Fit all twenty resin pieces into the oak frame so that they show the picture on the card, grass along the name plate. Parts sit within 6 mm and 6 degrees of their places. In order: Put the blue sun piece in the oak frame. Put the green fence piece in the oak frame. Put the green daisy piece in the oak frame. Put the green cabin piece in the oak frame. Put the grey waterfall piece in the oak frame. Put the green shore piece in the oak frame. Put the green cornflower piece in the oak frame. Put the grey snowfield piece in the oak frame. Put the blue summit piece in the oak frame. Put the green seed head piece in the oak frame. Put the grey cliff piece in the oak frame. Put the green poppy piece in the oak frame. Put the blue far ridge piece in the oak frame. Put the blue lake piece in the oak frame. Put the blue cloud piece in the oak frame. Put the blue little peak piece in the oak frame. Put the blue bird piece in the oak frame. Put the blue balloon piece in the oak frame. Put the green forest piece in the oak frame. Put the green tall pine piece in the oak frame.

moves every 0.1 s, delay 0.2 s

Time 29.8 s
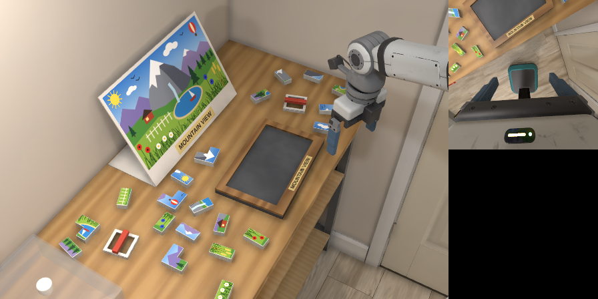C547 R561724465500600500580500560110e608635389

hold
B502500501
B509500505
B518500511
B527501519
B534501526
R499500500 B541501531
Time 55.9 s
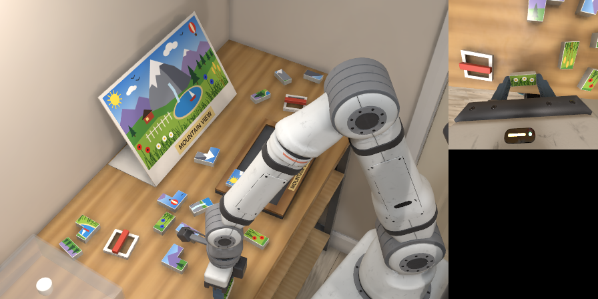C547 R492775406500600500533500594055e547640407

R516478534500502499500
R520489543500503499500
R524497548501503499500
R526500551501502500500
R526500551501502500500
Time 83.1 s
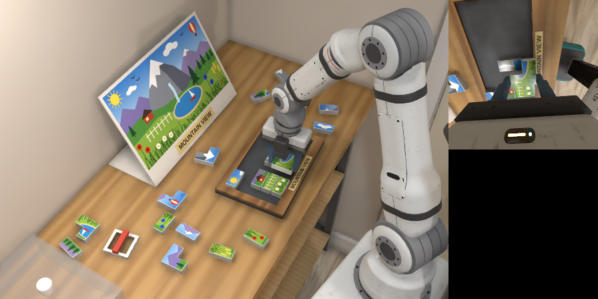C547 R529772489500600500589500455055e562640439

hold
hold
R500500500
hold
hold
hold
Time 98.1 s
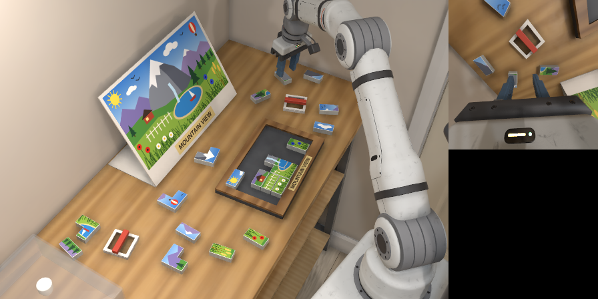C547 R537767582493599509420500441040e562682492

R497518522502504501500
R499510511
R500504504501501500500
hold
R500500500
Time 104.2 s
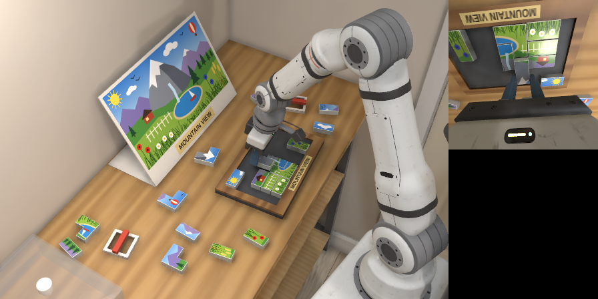C547 R513774497488599506455500411027e556644445

R500505500
R501506499
R501506499
R501506499
R500505499
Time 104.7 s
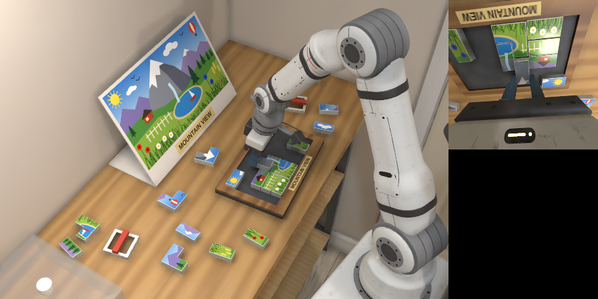C547 R513776497488599506454500411027e555645446

R500504500
R500503500
hold
hold
hold
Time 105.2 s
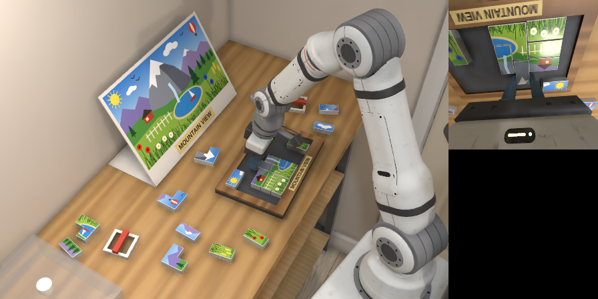C547 R513778497488599506454500411027e554646447

R500500500500500500540
hold
hold
hold
hold
hold
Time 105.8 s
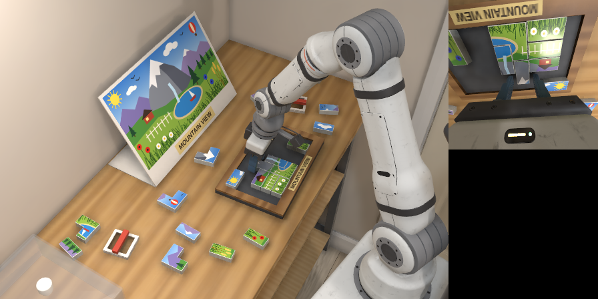C547 R513778497488599506454500411051e554646448

hold
hold
R500497500
R500491500
R497485501
R491480503500499499500
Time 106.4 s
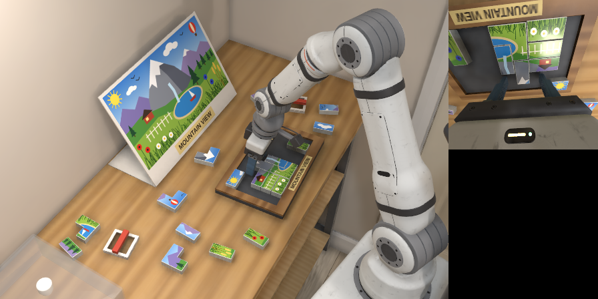C547 R513778497488599506454500411067e554646447

R481482506499497497500
R472490510498495496500
R464497513497494496500
R458500515497494495500
R458503515498494495500
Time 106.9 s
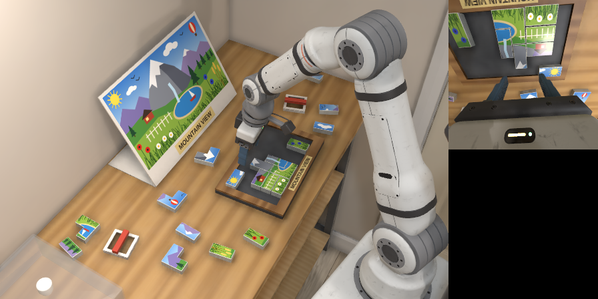C547 R505770499491599505458500409067e552645446

R463509513499495495500
R473512510499496497500
R483512506499497498500
R491509503
hold
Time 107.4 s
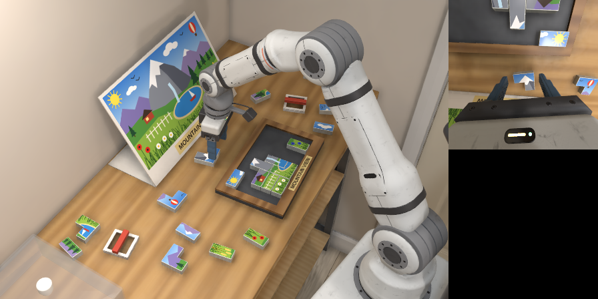C547 R486774506499600500467500406067e538656454

hold
hold
hold
hold
R501505500
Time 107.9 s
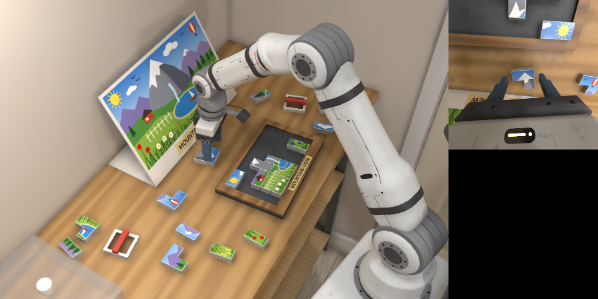C547 R484776507500600500468500405067e536659455

R501510499
R501514499
R500513500
R500510500
R500506500
hold
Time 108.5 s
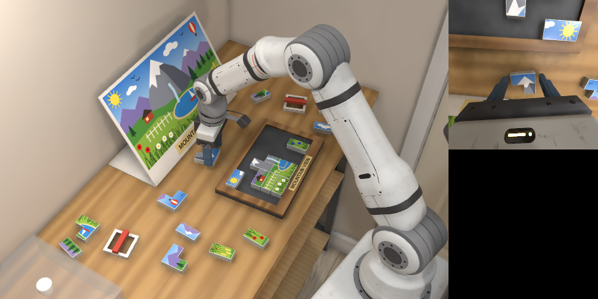C547 R484781507500600500468500405067e534661457

hold
hold
R500499500500500500484
hold
hold
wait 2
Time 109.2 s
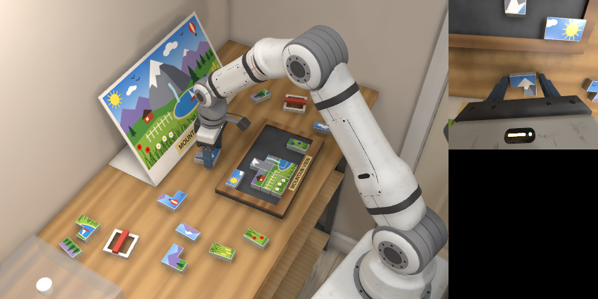C547 R484782507500600500468500405063e534661457

hold
R500497500500500500494
R500491500
R501482500500498500500
R502472500500495500500
R503471499500490500500
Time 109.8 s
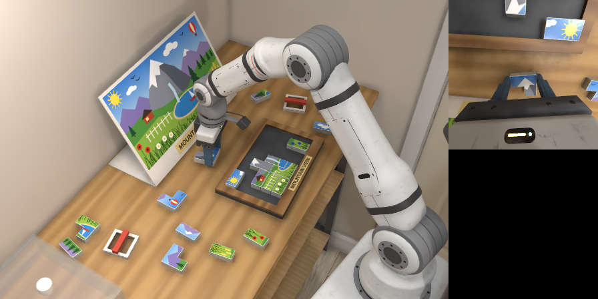C547 R484781507500600500468500405055e534661457

R504479499500483500500
R506489499500476500500
R508496499500471500500
R510499498500468500500
R510500498500466500500
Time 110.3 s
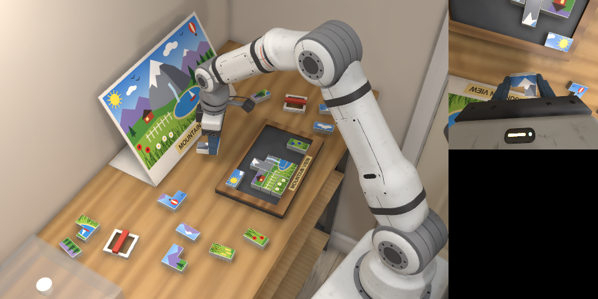C547 R486770506500600500497500400055e540655453

R510500499500465500500
R510500499500465500500
R510500498500466500500
R510499498500466500500
R510499498500465500500
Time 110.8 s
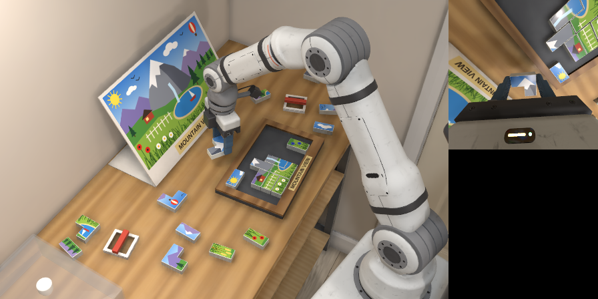C547 R491770506500600500550500413055e542653452

R510500499500465500500
R510500499500465500500
R510500498500465500500
R510499498500466500500
R510499498500466500500
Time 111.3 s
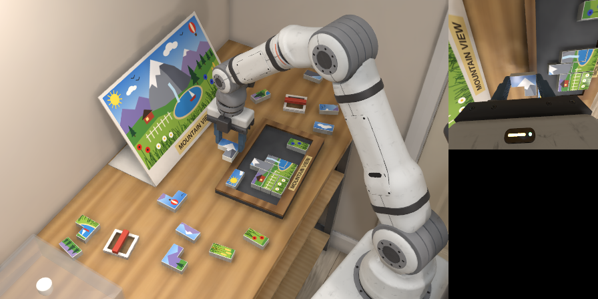C547 R496770505500600500591500459055e545651451

R510500498500465499500
R510500498500465500500
R510500499500465500500
R511500499500465500500
R510500498500465500500
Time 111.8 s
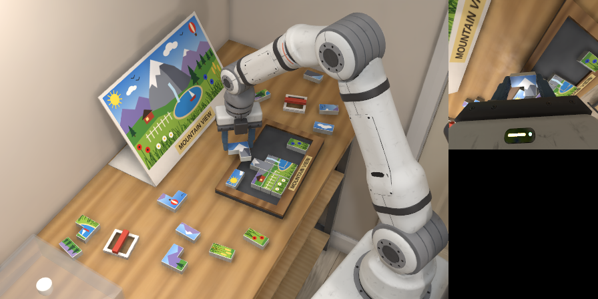C547 R501770504500600500598500521055e547650450

R510499498500466500500
R509499498500468500500
R508499499500471500500
R506502499500477500500
R504506499500484500500
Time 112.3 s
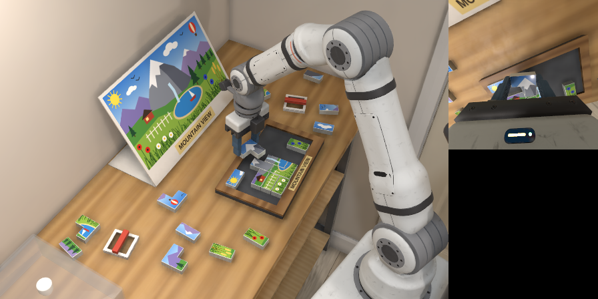C547 R506770503500600500568500573055e550648449

R502509499500490500500
R501508500
R501506500
R500503500
hold
